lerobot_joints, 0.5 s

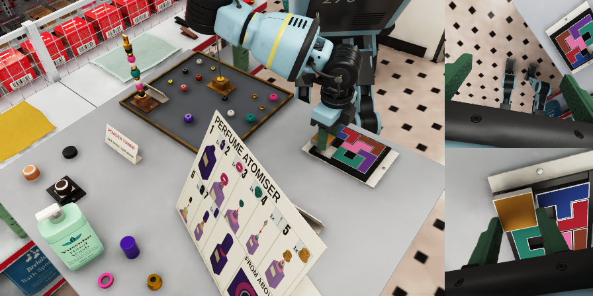R joints 128 29 -107 101 91 -75 21, 507 -116 49, -1 -1 -100, -78 63 0, 43. L joints 140 33 -83 99 -74 103 -111, 501 144 282, 1 0 -100, 1 -100 0, 110. Torso joints 302. Base. Camera 1149 -289 710, -68 -9 -73, -5 100 -7
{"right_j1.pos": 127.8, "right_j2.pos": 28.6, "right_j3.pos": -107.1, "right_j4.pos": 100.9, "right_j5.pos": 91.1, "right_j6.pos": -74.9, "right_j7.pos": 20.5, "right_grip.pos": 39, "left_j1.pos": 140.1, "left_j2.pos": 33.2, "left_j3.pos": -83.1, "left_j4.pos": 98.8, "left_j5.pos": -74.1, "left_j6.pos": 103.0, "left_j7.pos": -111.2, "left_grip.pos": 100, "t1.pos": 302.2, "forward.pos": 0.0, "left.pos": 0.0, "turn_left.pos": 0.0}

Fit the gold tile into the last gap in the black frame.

{"right_j1.pos": 126.7, "right_j2.pos": 26.6, "right_j3.pos": -106.9, "right_j4.pos": 98.7, "right_j5.pos": 90.6, "right_j6.pos": -74.2, "right_j7.pos": 20.2, "right_grip.pos": 28, "left_j1.pos": 140.0, "left_j2.pos": 33.2, "left_j3.pos": -83.2, "left_j4.pos": 98.9, "left_j5.pos": -74.1, "left_j6.pos": 102.8, "left_j7.pos": -111.2, "left_grip.pos": 100, "t1.pos": 302.8, "forward.pos": -0.1, "left.pos": -0.2, "turn_left.pos": 0.0}
